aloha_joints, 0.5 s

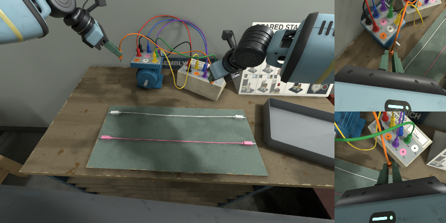R joints 126 33 -108 94 76 -54 36, 633 -127 1007, 52 19 -83, 51 -85 12, 11. L joints 126 41 -102 68 118 -61 -37, 674 244 1070, 33 -46 -83, -85 -52 -5, 11. Torso joints 442. Base. Camera 170 7 1349, 63 6 -77, 9 -100 0
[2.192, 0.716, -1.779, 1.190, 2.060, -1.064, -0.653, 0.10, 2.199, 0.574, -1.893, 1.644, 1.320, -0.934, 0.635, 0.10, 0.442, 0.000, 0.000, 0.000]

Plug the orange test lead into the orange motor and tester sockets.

[2.050, 0.569, -1.649, 0.901, 2.166, -0.980, -0.784, 0.00, 2.083, 0.414, -1.845, 1.324, 1.232, -0.738, 0.733, 0.00, 0.441, 0.000, 0.000, 0.000]
